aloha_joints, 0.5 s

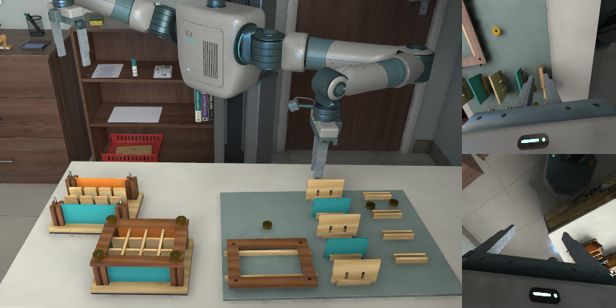R joints 118 54 -88 121 -62 102 -110, 452 -270 311, 0 0 -100, 0 100 0, 128. L joints 88 114 -84 136 -86 92 -26, 251 546 118, 0 -1 -100, -75 -66 0, 26. Torso joints 597. Base. Camera 1204 1005 801, -66 -53 -52, -63 77 1
[1.531, 1.994, -1.460, 2.376, -1.500, 1.602, -0.461, 0.20, 2.063, 0.947, -1.536, 2.116, -1.090, 1.783, -1.913, 1.00, 0.597, 0.000, 0.000, 0.000]

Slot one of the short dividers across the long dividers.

[1.522, 2.090, -1.482, 2.364, -1.519, 1.583, -0.566, 0.21, 2.062, 0.946, -1.537, 2.116, -1.092, 1.782, -1.914, 1.00, 0.598, 0.000, 0.000, 0.000]
